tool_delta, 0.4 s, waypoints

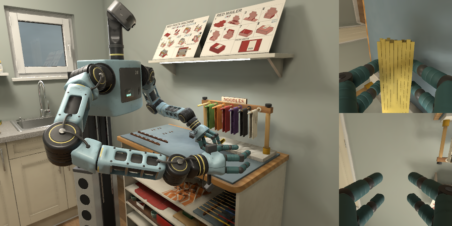R 214 275 659, 91 0 40, -40 0 91, 36, tips 18 -26 131, 19 26 131, -19 26 131, -19 -26 131. L 222 409 1102, 62 70 -37, -50 71 50, 35, tips 19 26 131, 19 -25 131, -19 -25 131, -19 26 130. Base. Camera 1368, 0 20 98, 100 2 0

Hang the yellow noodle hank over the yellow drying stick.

R500500500500500500500t501500501i500500500m500501500r500499500 L483479484558476504485t500496499i500506499m500507499r500493498 B500500500
